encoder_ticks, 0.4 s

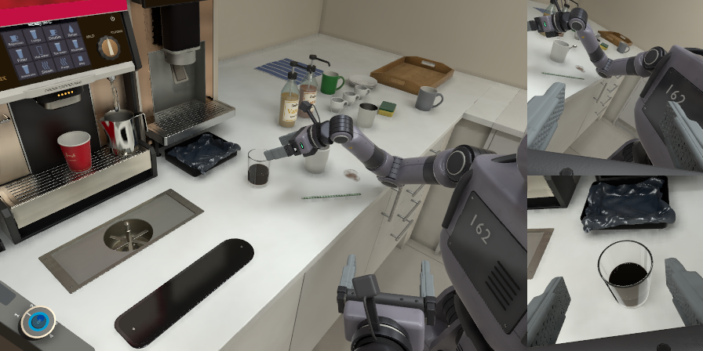R joints 12 51 13 121 -157 87 38, 475 -511 1055, 72 -43 -55, -52 -85 -1, 94. L joints 58 33 -32 95 -41 81 -37, 390 83 1199, -40 -91 -7, -89 37 26, 94. Torso joints 389. Camera 641 455 1629, -11 -81 -57, -99 9 7
2182,2626,2200,3424,259,3041,2481,94,2711,2421,1682,3125,1578,2973,1632,94,389

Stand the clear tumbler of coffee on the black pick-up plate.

2155,2604,2187,3337,231,2931,2461,94,2711,2421,1682,3125,1578,2973,1632,94,389
